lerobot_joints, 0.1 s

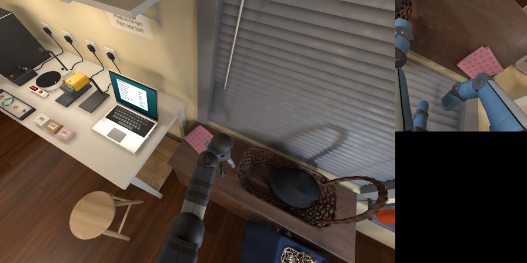R joints -11 35 68 22 -89 -90, 539 71 241, 23 4 -97, 19 98 8, 118, tips 0 -87 147, -22 0 110, 0 47 147, -92 0 144. Torso joints 574. Base. Camera 258 31 946, 43 23 -87, 47 -88 0
{"j1.pos": -10.6, "j2.pos": 34.6, "j3.pos": 67.9, "j4.pos": 22.1, "j5.pos": -88.7, "j6.pos": -90.2, "grip.pos": 79, "thumb_x.pos": 0.0, "thumb_y.pos": -86.9, "thumb_z.pos": 146.6, "index_x.pos": -21.8, "index_y.pos": 0.0, "index_z.pos": 110.1, "middle_x.pos": 0.1, "middle_y.pos": 47.1, "middle_z.pos": 146.6, "ring_x.pos": -92.0, "ring_y.pos": 0.0, "ring_z.pos": 143.7, "t1.pos": 573.9, "forward.pos": 0.0, "left.pos": 0.0, "turn_left.pos": 0.0}

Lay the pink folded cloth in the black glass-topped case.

{"j1.pos": -20.7, "j2.pos": 36.3, "j3.pos": 63.5, "j4.pos": 32.0, "j5.pos": -81.4, "j6.pos": -86.5, "grip.pos": 78, "thumb_x.pos": 0.0, "thumb_y.pos": -86.5, "thumb_z.pos": 146.6, "index_x.pos": -21.8, "index_y.pos": 0.0, "index_z.pos": 104.1, "middle_x.pos": 0.1, "middle_y.pos": 47.7, "middle_z.pos": 147.0, "ring_x.pos": -92.3, "ring_y.pos": 0.0, "ring_z.pos": 143.7, "t1.pos": 573.9, "forward.pos": 0.0, "left.pos": 0.0, "turn_left.pos": 0.0}
